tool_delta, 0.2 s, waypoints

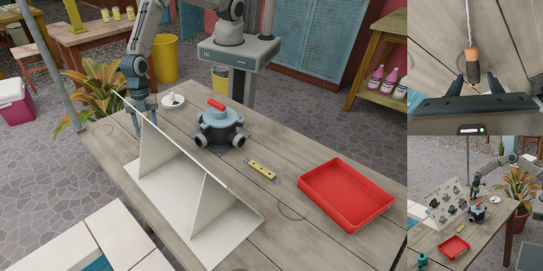R -229 554 705, 5 96 -27, 98 0 18, 55. Camera 581, -2 65 76, 100 3 0

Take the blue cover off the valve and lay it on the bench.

R497501481500519500500
